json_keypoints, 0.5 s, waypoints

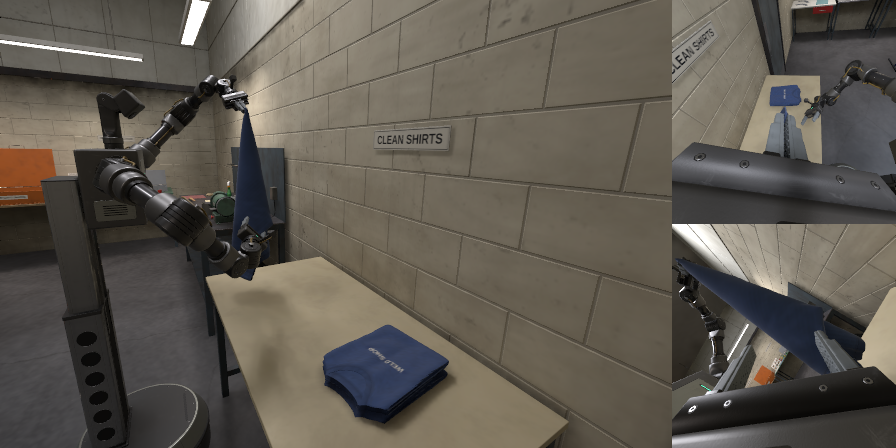R 505 -266 408, 34 91 22, 67 -7 -74, 83. L 551 8 884, 20 -83 -52, -95 -4 -30, 4. Base. Camera 203 -1465 722, 48 85 -24, 87 -49 2
{"right": {"points": [464.2, -375.8, 380.8, 470.2, -262.6, 445.7, 539.4, -269.5, 369.6]}, "left": {"points": [526.5, 107.4, 946.0, 539.6, 7.0, 880.5, 562.0, 8.1, 887.6]}, "base": [0.0, 0.0, 0.000]}

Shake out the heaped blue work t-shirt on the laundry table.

{"right": {"points": [467.4, -374.5, 345.0, 483.6, -274.1, 425.9, 534.9, -263.5, 340.7]}, "left": {"points": [524.2, 93.5, 951.1, 531.5, 2.3, 872.4, 554.9, -0.2, 881.6]}}
